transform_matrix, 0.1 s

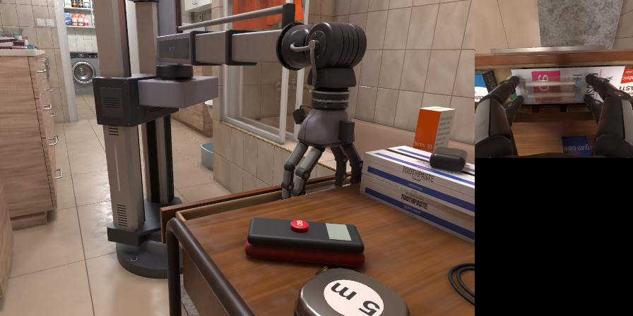R 651 -624 611, 0 0 -100, 71 70 0, 104, tips 18 -62 148, 18 58 148, -18 58 147, -18 -61 147. Camera 665 -1194 844, -27 91 -30, 96 29 1
matrix: -0.700 0.714 0.001 0.651 0.714 0.700 -0.002 -0.624 -0.002 -0.001 -1.000 0.611; gripper: 0.104; thumb: 0.018 -0.062 0.148; index: 0.018 0.058 0.148; middle: -0.018 0.058 0.147; ring: -0.018 -0.061 0.147

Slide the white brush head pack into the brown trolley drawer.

matrix: -0.700 0.714 0.001 0.651 0.714 0.700 -0.002 -0.624 -0.002 0.000 -1.000 0.607; gripper: 0.089; thumb: 0.018 -0.056 0.150; index: 0.018 0.046 0.149; middle: -0.018 0.045 0.149; ring: -0.018 -0.042 0.149
